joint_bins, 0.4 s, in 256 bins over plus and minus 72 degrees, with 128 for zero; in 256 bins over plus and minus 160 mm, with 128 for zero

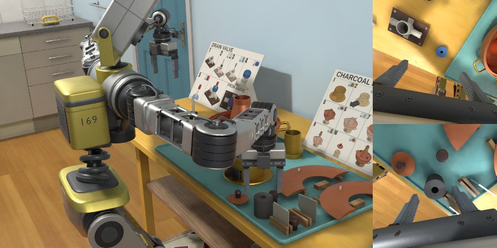R joints 88 87 -96 128 -95 84 -18, 314 -343 88, 0 0 -100, 86 -50 0, 71. L joints 108 82 -84 116 -77 110 -126, 337 370 248, 0 0 -100, 31 -95 0, 110. Torso joints 378. Base. Camera -314 -1312 712, 37 86 -35, 91 -42 -6

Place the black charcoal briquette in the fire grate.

127 128 127 128 127 126 128 179 128 128 128 128 128 128 128 255 128 128 128 128
